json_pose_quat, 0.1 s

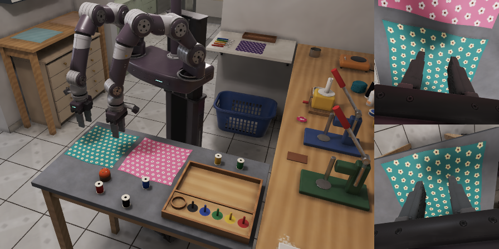R 461 -112 957, -1 0 -100, -97 -26 1, 40. L 415 64 954, 0 0 -100, 96 27 0, 40. Base. Camera 1144 976 1783, -66 -49 -57, -61 79 3
{"right": {"position": [0.461, -0.112, 0.957], "rotation": [0.004, 0.793, -0.609, -0.005], "gripper": 0.040}, "left": {"position": [0.415, 0.064, 0.954], "rotation": [0.002, 0.603, 0.798, 0.000], "gripper": 0.040}, "base": [0.000, 0.000, 0.000]}

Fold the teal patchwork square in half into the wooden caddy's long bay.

{"right": {"position": [0.468, -0.113, 0.918], "rotation": [0.004, 0.796, -0.606, -0.005]}, "left": {"position": [0.420, 0.063, 0.916]}}
